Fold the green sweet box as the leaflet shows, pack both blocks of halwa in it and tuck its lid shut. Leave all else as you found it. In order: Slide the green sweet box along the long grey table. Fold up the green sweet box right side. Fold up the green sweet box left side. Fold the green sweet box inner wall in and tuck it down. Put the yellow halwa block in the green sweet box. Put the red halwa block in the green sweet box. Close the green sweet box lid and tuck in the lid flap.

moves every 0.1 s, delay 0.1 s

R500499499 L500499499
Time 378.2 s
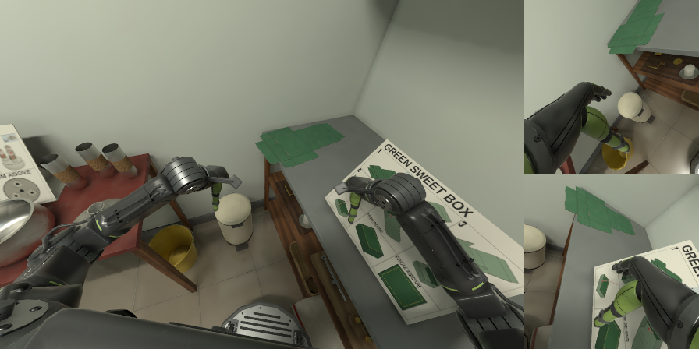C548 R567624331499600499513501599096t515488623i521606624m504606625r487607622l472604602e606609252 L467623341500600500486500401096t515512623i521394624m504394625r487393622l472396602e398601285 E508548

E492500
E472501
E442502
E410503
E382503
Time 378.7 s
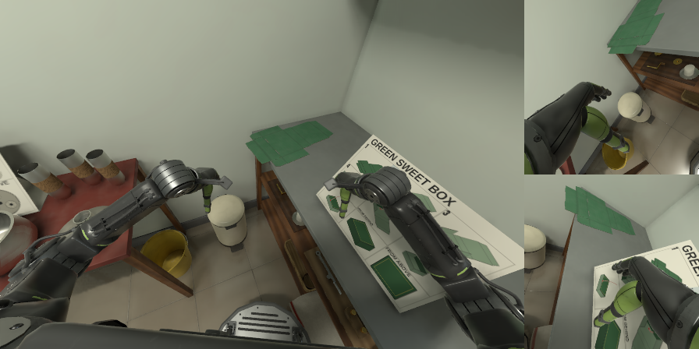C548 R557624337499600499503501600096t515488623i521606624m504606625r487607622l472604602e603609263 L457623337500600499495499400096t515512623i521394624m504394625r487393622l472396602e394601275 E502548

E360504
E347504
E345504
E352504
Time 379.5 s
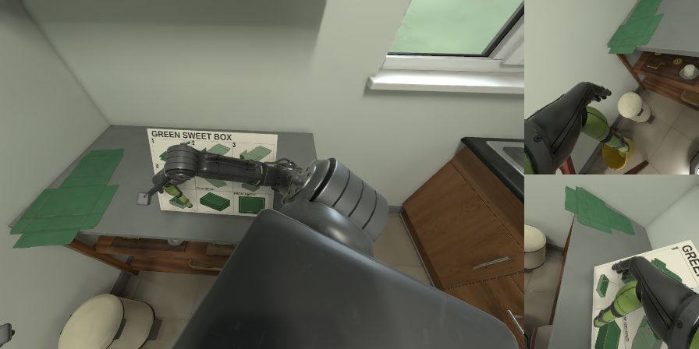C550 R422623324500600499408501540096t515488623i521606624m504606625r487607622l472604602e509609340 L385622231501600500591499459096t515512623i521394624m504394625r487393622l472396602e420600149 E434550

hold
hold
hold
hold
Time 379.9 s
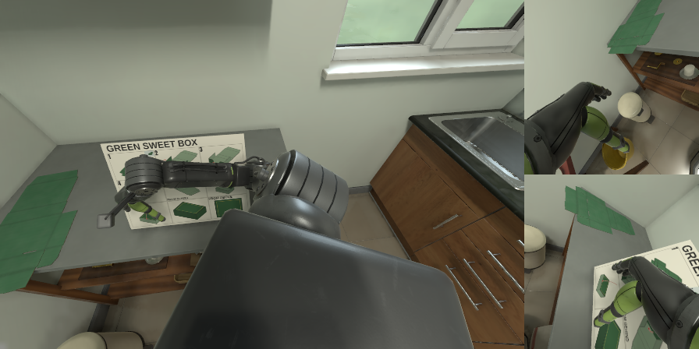C550 R414623316501600499405501531096t515488623i521606624m504606625r487607622l472604602e498608340 L386622219501600500595499468096t515512623i521394624m504394625r487393622l472396602e429600142 E428550

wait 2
E504500
E521501
E549503
E581505
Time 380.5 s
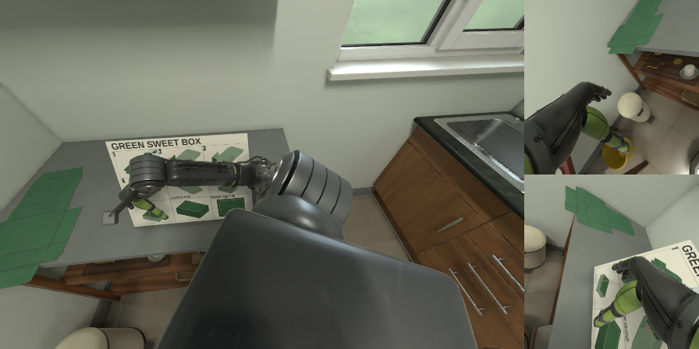C550 R417623320500600499406501535096t515488623i521606624m504606625r487607622l472604602e503608340 L386622225501600500593499464096t515512623i521394624m504394625r487393622l472396602e425600145 E431550

E611507
E634509
E649510
E654510
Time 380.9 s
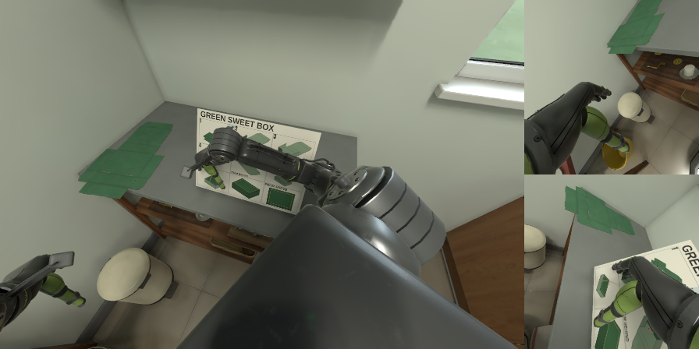C552 R467623348500600499433501574096t515488623i521606624m504606625r487607622l472604602e552608327 L395622278501600500566499425096t515512623i521394624m504394625r487393622l472396602e393600189 E458552

E648510
E633509
E608507
E575505
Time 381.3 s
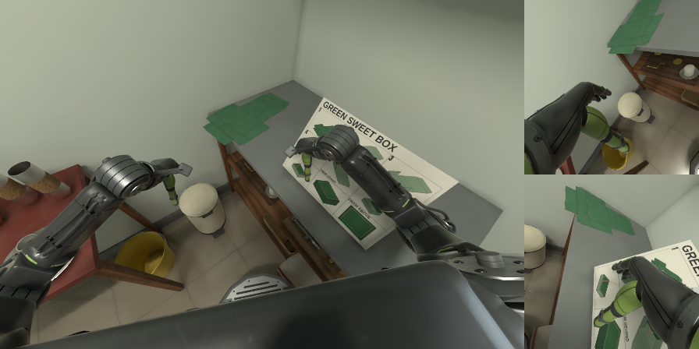C554 R541622346500600499489501599096t515488623i521606624m504606625r487607622l472604602e598607279 L441621331500600500510499401096t515512623i521394624m504394625r487393622l472396602e388599260 E494554

hold
hold
hold
hold
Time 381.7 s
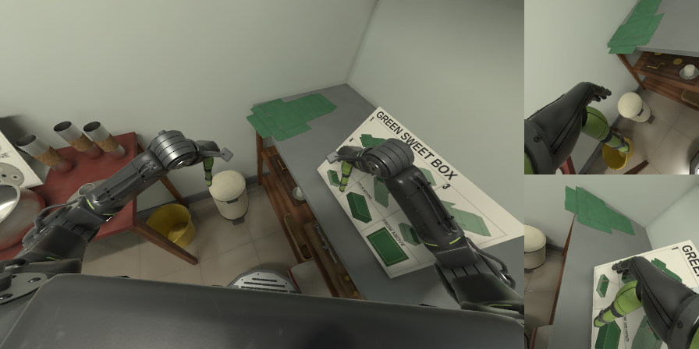C555 R562622336499600499508501600096t515488623i521606624m504606625r487607622l472604602e605607259 L462621341500600499491499400096t515512623i521394624m504394625r487393622l472396602e396599282 E505555

hold
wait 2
R488500490504494502500t500509501i500491501m500491500r500491500l500493504
R477501481509488504500t500512501i500488501m500488500r500488500l500491505
R473501477510486505500t500514501i500487500m500488500r500488500l501491504
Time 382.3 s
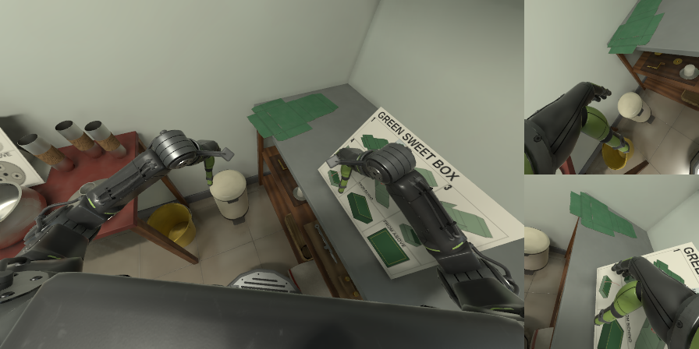C555 R559622333497600503502497600092t515493624i521599626m504601625r488601622l472601604e605607257 L462621341500600499490499400096t515512623i521394624m504394625r487393622l472396602e396599282 E505555

R473501477510486505500t500512500i500489500m500488500r500488500l501490504
R473502478510487505500t500512500i500488500m500488500r500488500l500492502
R472503478510486505500t500505500i500495500m500489500r500490500l500491501
R473502479510486505500t500504500i500495500m500495500r500495500
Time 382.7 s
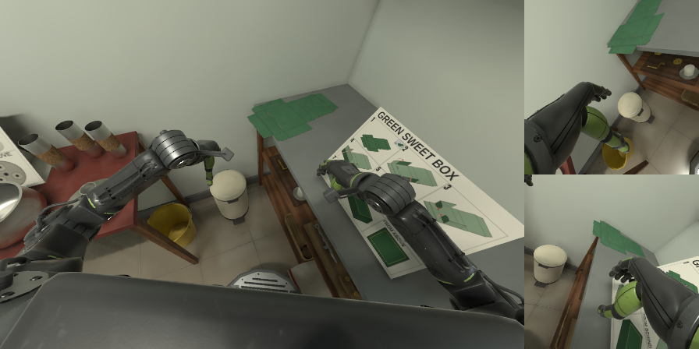C555 R545623324487597518481479596059t515510624i521583625m504584625r488584622l473586609e607610242 L462621341500600499490499400096t515512623i521394624m504394625r487393622l472396602e396599282 E505555

R473502479510486505500t500503500i500498500m500500499r500498500l500497500
R473503478510486505500t501514499i500492500m500498500r500499500
R473503478510486505500t500503500i500498500m500498500
R473503479510486505500t500511499i500494500m500495500
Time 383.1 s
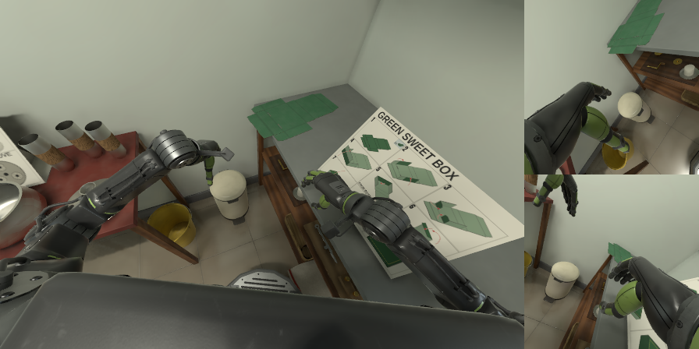C555 R533624315475592529464464586046t516518624i521578625m504581625r488582622l472583609e608610231 L462621341500600499490499400096t515512623i521394624m504394625r487393622l472396602e396599282 E505555

R473502479509486505500t499495500i500503500m500501500
R473502479509486505500m500501500
R473503478510486505500
R473503478510486505500t500497500
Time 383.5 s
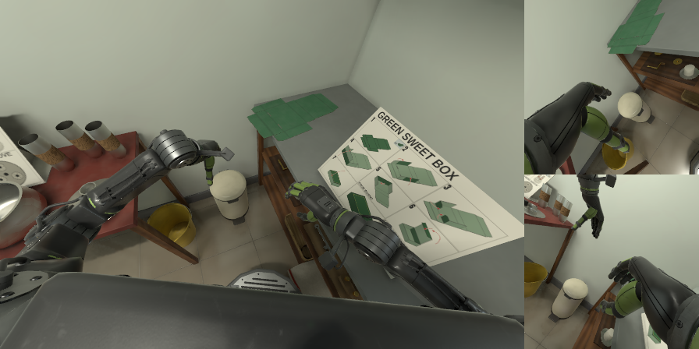C555 R522625308464587534452451573050t515515624i521580625m504581625r488582622l472583609e609609227 L462621341500600499490499400096t515512623i521394624m504394625r487393622l472396602e396599282 E505555

R473503479510486505500
R473503479510486505500
R473503479509486505500
R473503480509486505500
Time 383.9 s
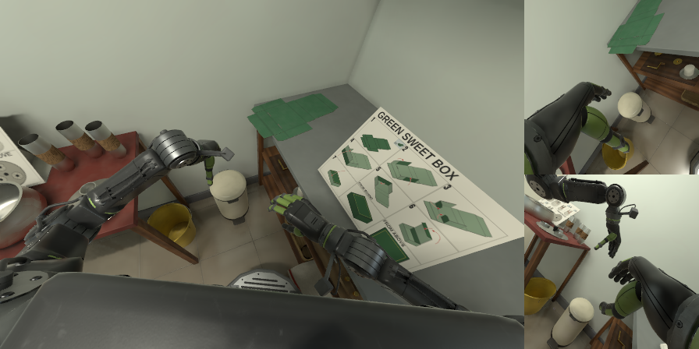C555 R510626299450578538443437553052t515513624i521581625m504581625r488582622l472583609e609608224 L462621341500600499490500400096t515512623i521394624m504394625r487393622l472396602e396599283 E505555

R475502481509487505500
R485501487506492504500
R495500495
R500499499500499500500
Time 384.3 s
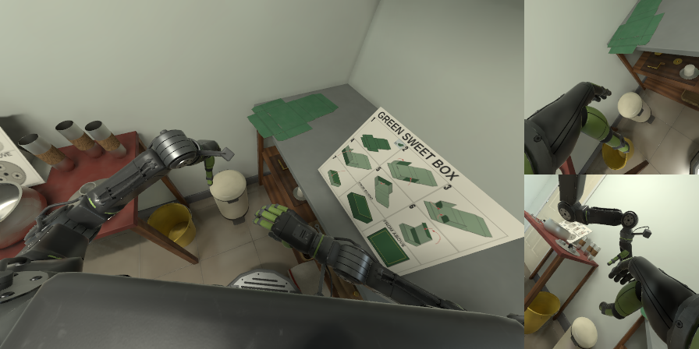C555 R501627293440571538440429538052t515513624i521581625m504581625r488582622l472583609e610608228 L462621341500600499490499400096t515512623i521394624m504394625r487393622l472396602e396599282 E505555

hold
R500499499
hold
B502502495
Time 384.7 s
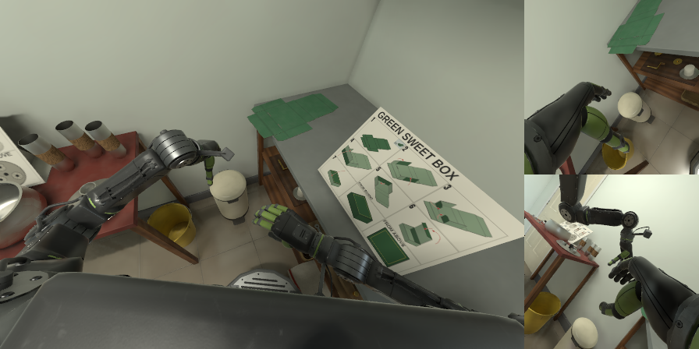C555 R501627293440571538440429537052t515513624i521581625m504581625r488582622l472583609e610608229 L462621341500600499490499400096t515512623i521394624m504394625r487393622l472396602e396599282 E505555

B505506487
B508511477
B511516467
B514520458
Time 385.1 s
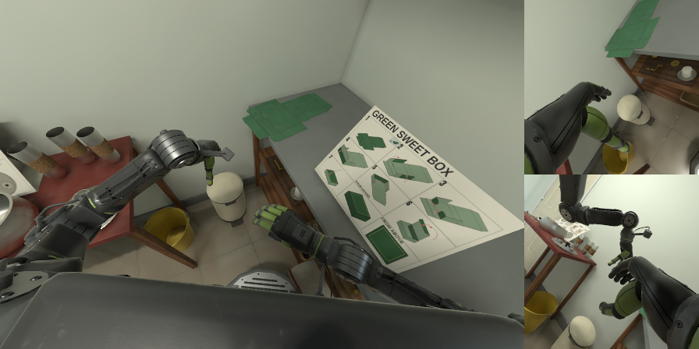C555 R501627293440571538440429537052t515513624i521581625m504581625r488582622l472583609e609608229 L462621342500600500490500400096t515512623i521394624m504394625r487393622l472396602e395599283 E505555

B518524450
B521527443
B523529436
B525531430
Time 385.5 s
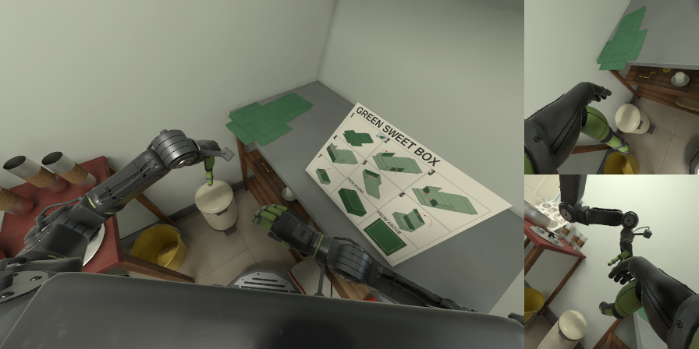C555 R501627293440571538440429537052t515513624i521581625m504581625r488582622l472583609e612608231 L462621342500600500490500400096t515512623i521394624m504394625r487393622l472396602e396599279 E505555

B527534426
B529536421
B530537420
B530537419
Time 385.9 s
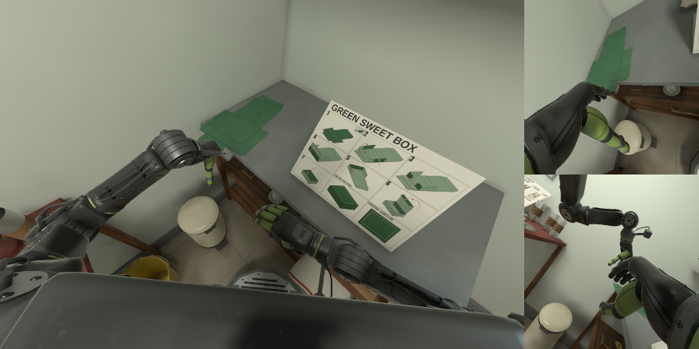C555 R501627293440571538440429537052t515513624i521581625m504581625r488582622l472583609e612608231 L462621342500600500490500400096t515512623i521394624m504394625r487393622l472396602e396599278 E505555

B530537419
B530537418
B529536421
B528534426
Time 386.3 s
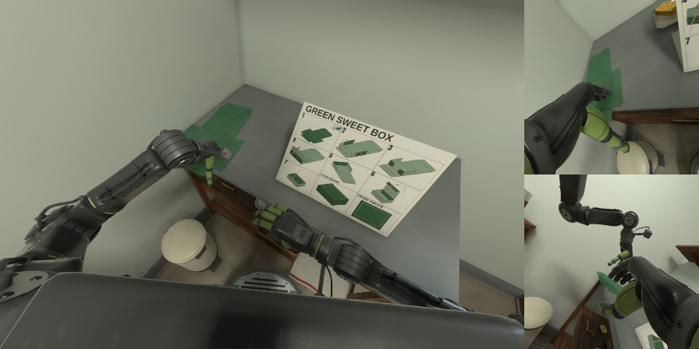C555 R501627293440571538440429537052t515513624i521581625m504581625r488582622l472583609e612608231 L462621341500600499490499400096t515512623i521394624m504394625r487393622l472396602e397599278 E505555

B526532430
B524529435
B521527441
B518524449
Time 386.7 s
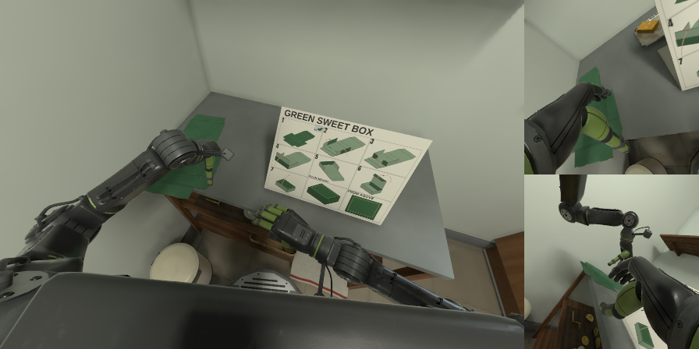C555 R502627293440571538440430538052t515513624i521581625m504581625r488582622l472583609e612608230 L462621341500600499490499400096t515512623i521394624m504394625r487393622l472396602e397599279 E505555

B515520457
B512515466
B508511475
R502499499 B505507485
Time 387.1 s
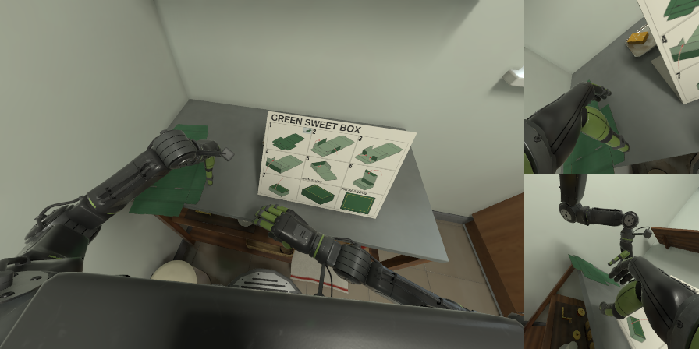C555 R502627293440571537440430538052t515513624i521581625m504581625r488582622l472583609e611608229 L462621341500600499490499400096t515512623i521394624m504394625r487393622l472396602e397599281 E505555

hold
hold
hold
hold
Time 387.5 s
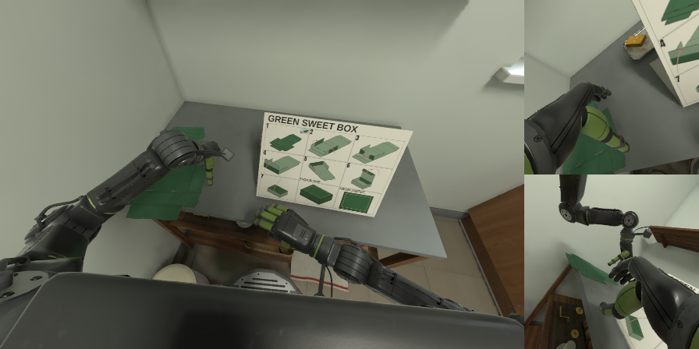C555 R501627293440571538440429537052t515513624i521581625m504581625r488582622l472583609e610608229 L462621341500600499490500400096t515512623i521394624m504394625r487393622l472396602e396599282 E505555

hold
L497500501500501500500
R498502499 L484505507500507500500
R497504499 L469510514500514500500
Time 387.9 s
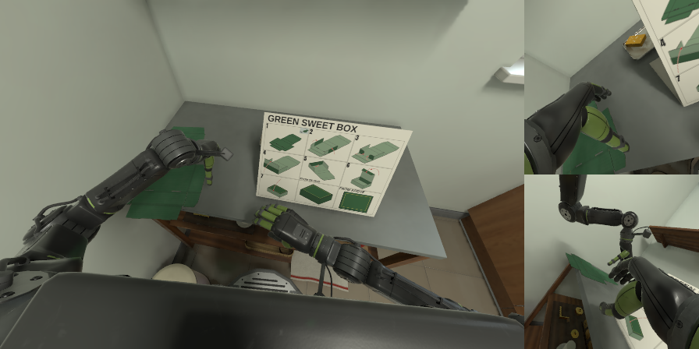C555 R501627293440571538440429537052t515513624i521581625m504581625r488582622l472583609e610608229 L461621342500600499488499401096t515512623i521394624m504394625r487393622l472396602e396598282 E505555

R496505498 L461512518501517500500
R496505499 L460512519501517499500
R497505499 L461512519501517499500
R498505499500499500500 L462512519501518500500
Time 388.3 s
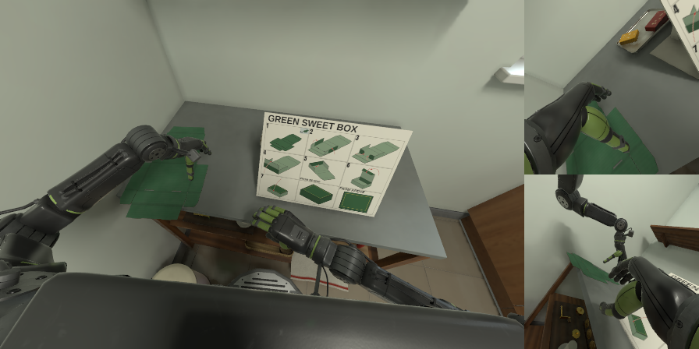C555 R500629293440571538440429537052t515513624i521581625m504581625r488582622l472583609e609610229 L445627350500600499465500407096t515512623i521394624m504394625r487393622l472396602e385590274 E505555

R498505499 L462513518501518500500
R497505500 L462513519501517500500
R497505499 L461512519501517500500
R497505499 L462512518501517500500
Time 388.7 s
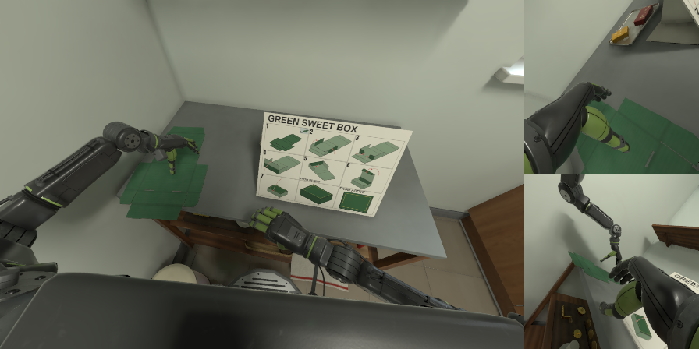C555 R498632293440571537440429537052t515513624i521581625m504581625r488582622l472583609e608611230 L428633359501600500442500419096t515512623i521394624m504394625r487393622l472396602e380584272 E505555

R497505499 L463512518501517500500
R498505499 L462513519501518500500
R498505499 L463512518501518500500
R498505499 L466512516501516501500
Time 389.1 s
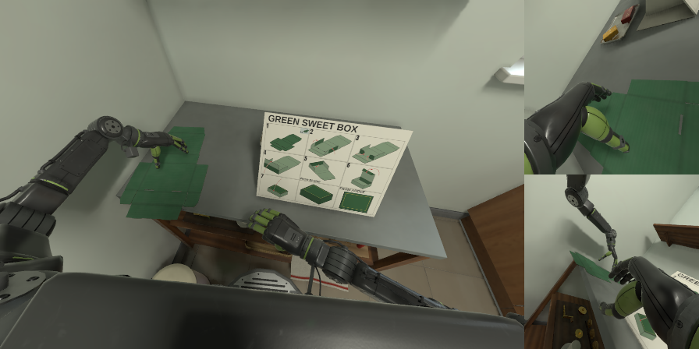C555 R497634293440571537439430537052t515513624i521581625m504581625r488582622l472583609e606612230 L412639367502600501423502436096t515512623i521394624m504394625r487393622l472396602e384586278 E505555

L479507510501510501500
R500500498 L493502503500504501500
R501499498
hold
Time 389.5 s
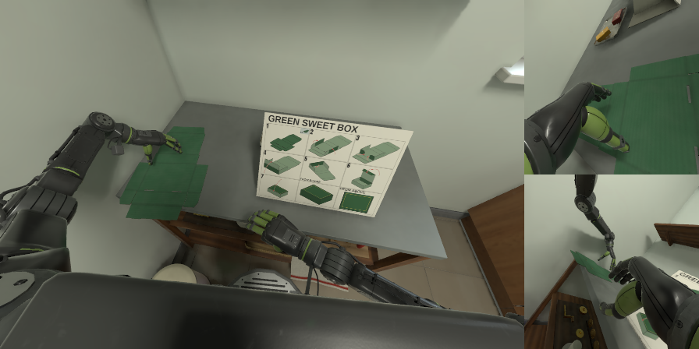C555 R496636293440571537440429537052t515513624i521581625m504581625r488582622l472583609e605613229 L404642371502600501415502447096t515512623i521394624m504394625r487393622l472396602e391586287 E505555

hold
L500499499
R501499499 L500498499
L501497498
hold
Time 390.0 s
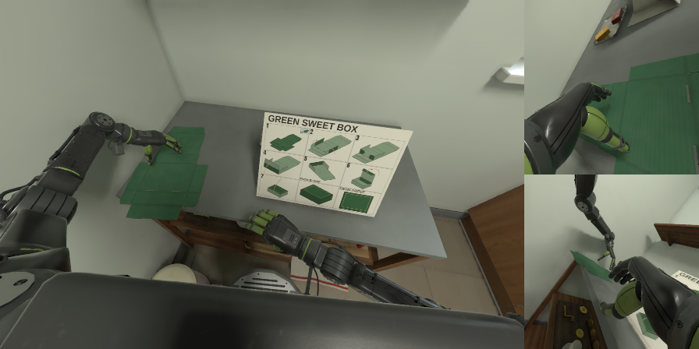C555 R496636293440571537440430537052t515513624i521581625m504581625r488582622l472583609e605613229 L404642371501600501415502447096t515512623i521394624m504394625r487393622l472396602e391586287 E505555

R502499499
hold
hold
Lt500501500i500499500
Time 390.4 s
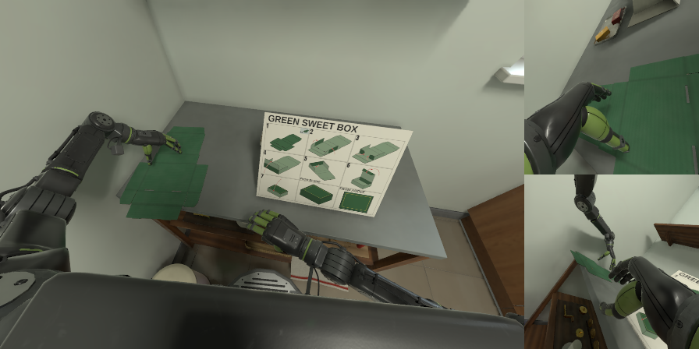C555 R497636293440571537440430537052t515513624i521581625m504581625r488582622l472583609e606612229 L404642371501600501416502447096t515512623i521394624m504394625r487393622l472396602e390586287 E505555

Lt500506498i500493497m500496498r500499499
Lt500514493i500484491m500489494r500492496l500496497
Lt502520487i500479485m500481487r500484490l499489492
Lt502518486m500481486r500482488l499485488
Lt497510490i500490490m500488490r500489491l498485486
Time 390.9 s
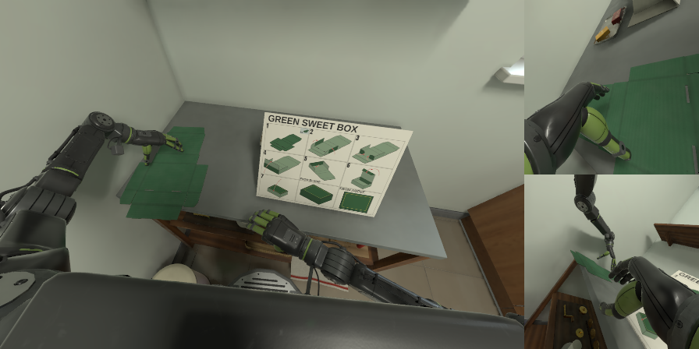C555 R497636293440571537440430537052t515513624i521581625m504581625r488582622l472583609e606612229 L404642371501600501416502447096t516529614i521377615m504379616r487381615l472389598e390586287 E505555

Lt498504496i500495495m500494495r500493494
Lt499501498r500495495
Li500499499r500496496l499496496
L501504499
